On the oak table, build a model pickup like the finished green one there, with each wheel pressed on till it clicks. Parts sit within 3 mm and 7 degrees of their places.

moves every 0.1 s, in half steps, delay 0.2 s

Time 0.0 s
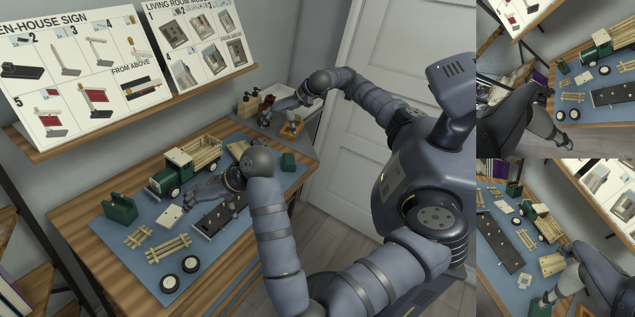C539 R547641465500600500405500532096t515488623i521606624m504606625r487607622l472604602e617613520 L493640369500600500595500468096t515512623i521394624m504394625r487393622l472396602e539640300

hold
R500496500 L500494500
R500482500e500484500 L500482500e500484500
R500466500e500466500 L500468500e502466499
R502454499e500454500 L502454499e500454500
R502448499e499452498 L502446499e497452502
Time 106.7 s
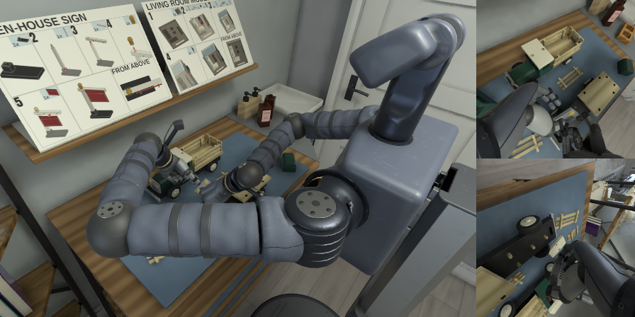C539 R488674414469556577436548440015t517526607i518567608m506545562r490543555l478542551e560633458 L476662416570569486535448422026t515474624i524432625m506433625r490460566l478461560e456603324

L508508497t500491498i499504499m500504498r500500498l501500498
Lt500499500i500501500m500501500r500500499l501500500
L501500502t500493498i500504499m500504499r500500499l500500499
Lt500502501i500500501m500501501r500500501l500500501
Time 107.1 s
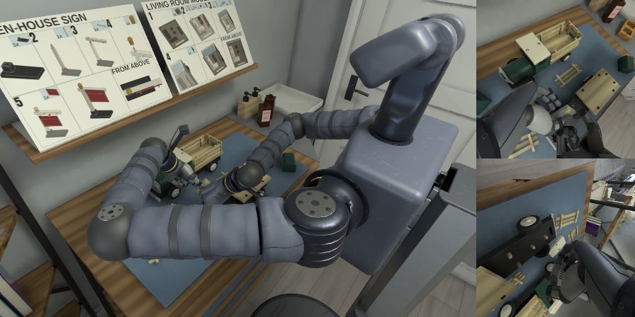C539 R488674414469556577436548440015t517526607i518567608m506545562r490543555l478542551e560633458 L480665415571569485536447423018t515468623i523435625m506435624r490460565l479461559e456605324

Lt500499501i500503501m500504501
hold
Lt500498501i500505500m500504500
Lt500496500i500506500m500505500
Lt500496500i500506500m500505500
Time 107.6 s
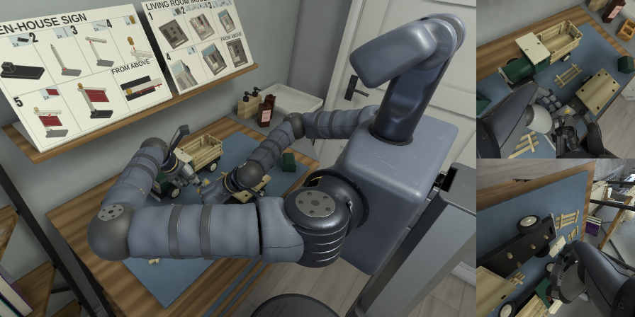C539 R488674414469556577436548440015t517526607i518567608m506545562r490543555l478542551e560633458 L480665416571569485536447423015t515468624i524437626m506439626r490460566l479461560e456605324

Lt500495500i500506500m500505500
Lt500496500i500507500m500506500
Lt500496499i500503499m500502499
Lt501489496i499505497m500505497r500499498l500500498
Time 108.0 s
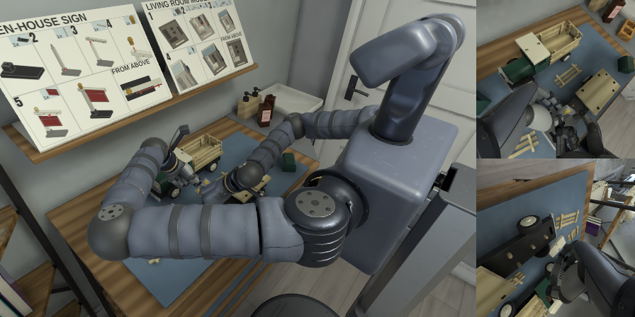C539 R488674414469556577436548440015t517526607i518567608m506545562r490543555l478542551e560633458 L480665416571569485536447423006t515465625i524444626m506444626r490460566l479461560e456605324

Lt502481492i498508495m500507495r500500497
Lt502479492i498509496m499509495l501500497
Li497510496m499510495r500500497
Lr500500497l501499498
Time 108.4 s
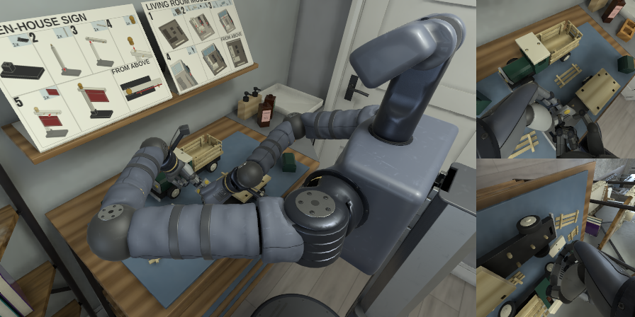C539 R488674414469556577436548440015t517526607i518567608m506545562r490543555l478542551e560633458 L480665416571569485536447423003t515463624i524445625m506445625r490460564l479461558e456605324

Lr500500497l500500498
Li498511496r500500497l500500498
hold
Rt500506497i500493497 Lr500500497l500499498
